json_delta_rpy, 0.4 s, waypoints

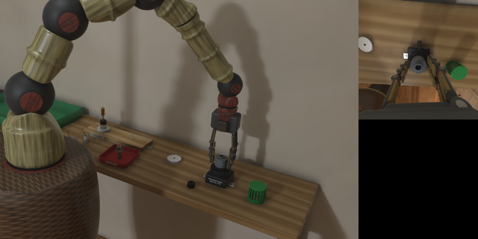R 608 -211 91, -1 0 -100, 43 -90 0, 54. Camera -360 -995 792, 63 66 -41, 74 -67 5

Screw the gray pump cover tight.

{"arm": {"position": {"x": -0.9, "y": 0.4, "z": -0.5}, "rotation": {"roll": 0.1, "pitch": -0.4, "yaw": 40.0}, "grip": 0.23}}
